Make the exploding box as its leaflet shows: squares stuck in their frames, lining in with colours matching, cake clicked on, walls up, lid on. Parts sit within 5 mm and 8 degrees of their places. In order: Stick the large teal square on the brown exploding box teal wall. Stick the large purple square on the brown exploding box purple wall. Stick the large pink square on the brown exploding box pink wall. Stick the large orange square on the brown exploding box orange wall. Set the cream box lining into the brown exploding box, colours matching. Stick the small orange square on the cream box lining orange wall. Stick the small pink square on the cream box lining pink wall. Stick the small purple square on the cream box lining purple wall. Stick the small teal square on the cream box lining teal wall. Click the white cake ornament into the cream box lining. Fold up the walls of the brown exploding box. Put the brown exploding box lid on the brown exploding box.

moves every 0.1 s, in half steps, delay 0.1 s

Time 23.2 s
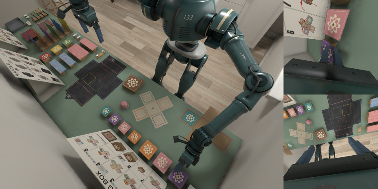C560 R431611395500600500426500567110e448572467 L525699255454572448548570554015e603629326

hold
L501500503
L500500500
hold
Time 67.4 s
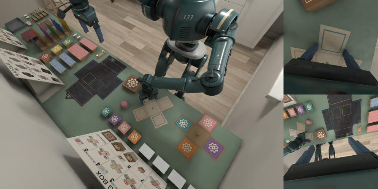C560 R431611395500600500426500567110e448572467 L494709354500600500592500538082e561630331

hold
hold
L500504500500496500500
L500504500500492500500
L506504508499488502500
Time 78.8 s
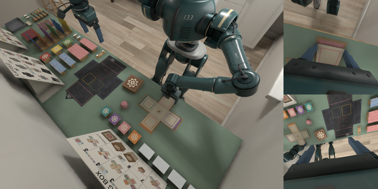C560 R431611395500600500426500567110e448573467 L527708356504600505575500434081e587624325

hold
L500500500
hold
hold
L499494497499496504500
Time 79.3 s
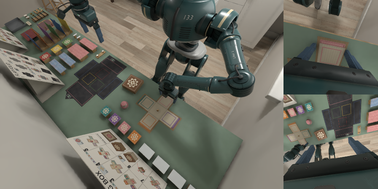C560 R431611395500600500426500567110e448573467 L525708358504600505575500434094e585624325

L496486494498490506495
L489474490499484508500
L483468486500478513495
L477466480499472516500
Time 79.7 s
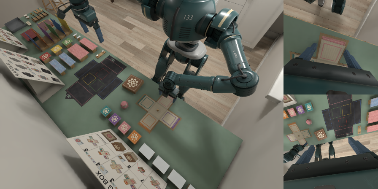C560 R431611395500600500426500567110e448573467 L523704357499600504581503441085e587623325

L471466474496468518495
L464472467496468518500
L461480464498468518495
L459486457498466520500
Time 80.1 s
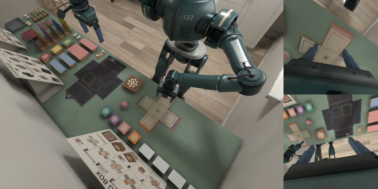C560 R431611395500600500426500567110e448573467 L517698351486599500591514461075e591621325

L456488454496466520495e500498500
L454492454496468518500e496498499
L453492455498468518495e492504499
L456492454498468518500e492508499
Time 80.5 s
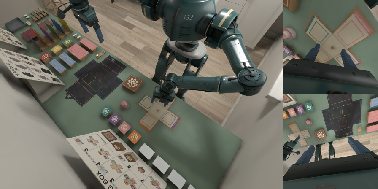C560 R431611395500600500426500567110e448573467 L507696341473596493595526484065e592621325

L455490452496466520495e487506500
L454492454496466520500
L454490454496468520495
L457490452498468520500
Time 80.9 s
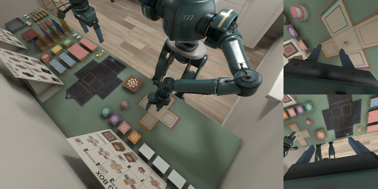C560 R431611395500600500426500567110e448573467 L497694331462591483592539508055e589623325

L457490452498468520495
L458492453496468518500
L458490455496468518495
L458490455496466518500
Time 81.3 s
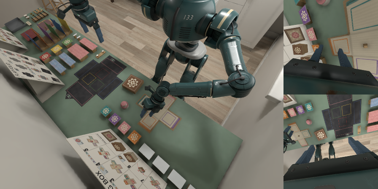C560 R431611395500600500426500567110e448573467 L488692320456585471581552528045e585626325

L458494453498466520490
L460500454496468520500
L465506459496468518500
L471512465496470518500e466516508
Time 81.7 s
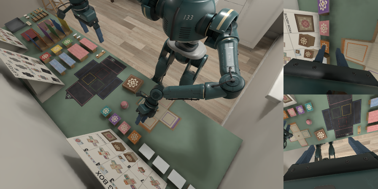C560 R431611395500600500426500567110e448573467 L479691310453578458564563545034e578630326

L478518472497474516500e472516508
L485516481499482510500e481518506
L491512489498490506500
L497506495499494504500
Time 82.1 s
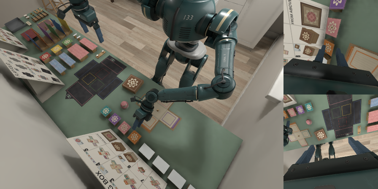C560 R431611395500600500426500567110e448573467 L475694305454573449549569554034e572633328

L500502500
hold
hold
hold
L494512492
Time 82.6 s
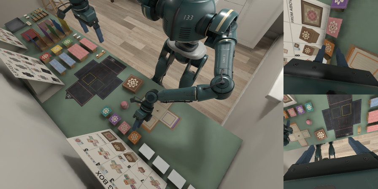C560 R431611395500600500426500567110e448573467 L474695305454572448547569554034e572635328

L488522484500502500500
L485526481
L487522483
L490514491
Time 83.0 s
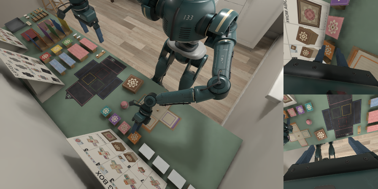C560 R431611395500600500426500567110e448573467 L472699301454572448548569554034e570637329

L495506496500500500490
L501500498
L502496501500500500481
L504496501
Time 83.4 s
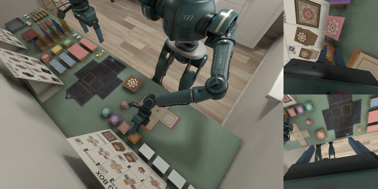C560 R431611395500600500426500567110e448573467 L471701301454572449548569554020e568638330

L501494498
hold
hold
L500500500500500500488
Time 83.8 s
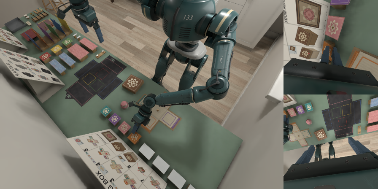C560 R431611395500600500426500567110e448573467 L472700301454572448548569554012e569637329

hold
hold
L501500503
hold
hold
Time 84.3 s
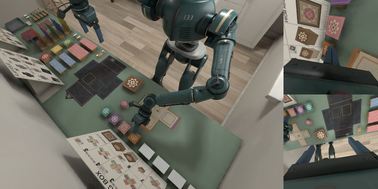C560 R431611395500600500426500567110e448573466 L472700301454572448548569554000e569637329

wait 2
L501498503506500506500
L502498501513500513500
L502496501517500518500
L502492501519500521500
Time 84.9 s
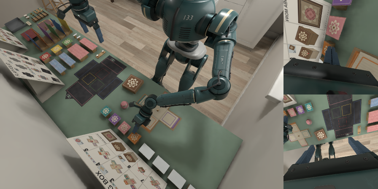C560 R431611395500600500426500567110e448573467 L472699301450572451545569557000e571638329

L504486501515500518500
L504480499510500509500
L502474501502500501500
L501466503496500494500
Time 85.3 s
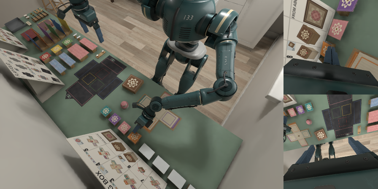C560 R431611395500600500426500567110e448573467 L472697301442570459537568564000e576638328

L504454508490500491500
L510448516488500486500
L526454531493498483500
L540470551499498483500
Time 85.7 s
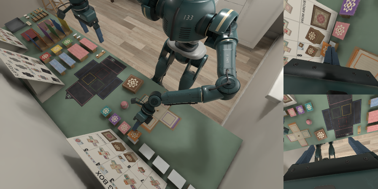C560 R431611395500600500426500567110e448573467 L473688303447572455542569559000e576633327

L551496565504498482500e518480495
L553522570504500482500e516490497
L547540563503500484500e509502499
L538544550502498488500
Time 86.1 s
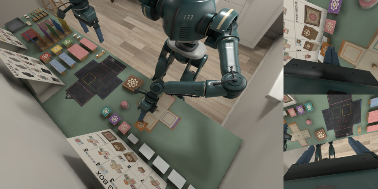C560 R431611395500600500426500567110e448572467 L483686316457578455550563560000e579629326

L522536530502498492500
L510528516
L503514503
L500506500
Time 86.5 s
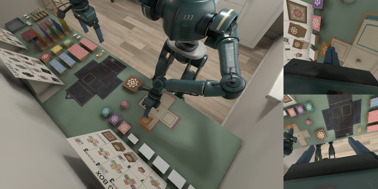C560 R431611395500600500426500567110e448573467 L489693323462581455553559561000e579631326

hold
hold
hold
L503510499
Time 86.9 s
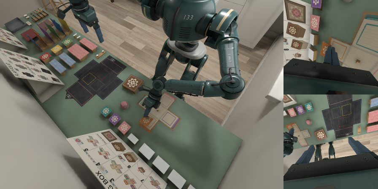C560 R431611395500600500426500567110e448572467 L489694323462581456553559561000e579631326

L506520500
L506520500
L503514499
hold
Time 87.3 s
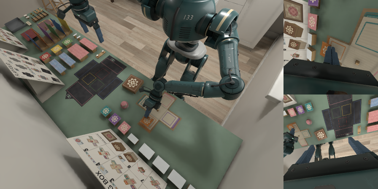C560 R431611395500600500426500567110e448573467 L489697323462581456553558561000e580633326

L499504502
L504504506503500499500
L508508509506500496500
L510514509509500490500
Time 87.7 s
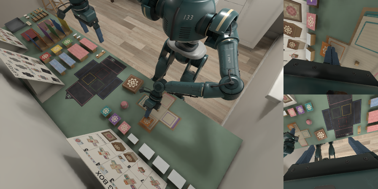C560 R431611395500600500426500567110e448572467 L490699323462582456553558562000e580634326

L509520511513500487500
L508522509514500488500
L506522506514500488500
L503520505511500491500
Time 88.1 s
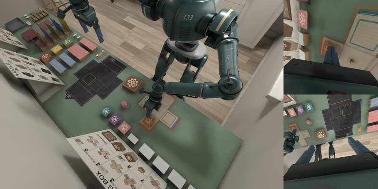C560 R431611395500600500426500567110e448572467 L492702325469588463557548566000e579634327

L501516503508500494500
L500510500
L498504499503500497512
L497502497506500494500
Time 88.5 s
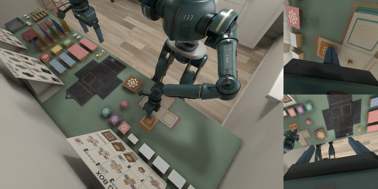C560 R431611395500600500426500567110e448572467 L492705326473591469559541569000e577635327

L494498492512500489500
L495496496517500487500
L500498500517500487503
L501502503517500487500
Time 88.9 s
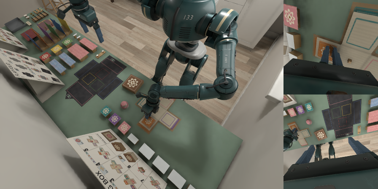C560 R431611395500600500426500567110e448572467 L491706325480595477562531572012e574634328

L502502501518500485503
L502504501516500484500
L501504503515500486503
L501506503517500487500
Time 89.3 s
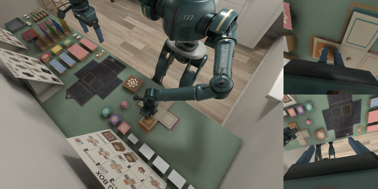C560 R431611395500600500426500567110e448572467 L492706325491599489565515575018e570634329

L501506503517500487500
L503508503515500486500
L504508506514500488508
L506506506509500492500
